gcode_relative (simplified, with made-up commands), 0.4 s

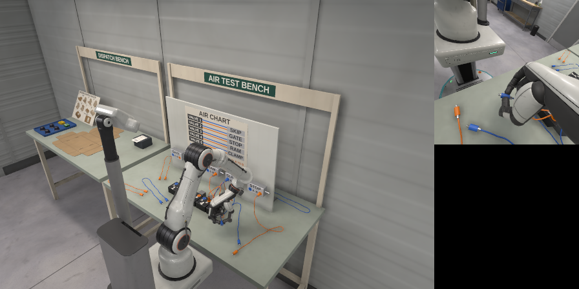R 410 26 933, -20 -24 -95, -60 80 -8, 1, tips 25 50 155, 26 79 157, 9 65 89, -14 62 79, -32 59 72. Base. Camera -537 -763 2063, 67 57 -46, 64 -77 -2

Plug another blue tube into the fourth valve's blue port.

G91 G1 X9.0 Y52.0 Z25.1 A0.3 B-11.9 C-9.4 S0.0
M100 (thumb) 1.1 7.4 -3.6
M100 (index) 1.8 -6.1 -4.0
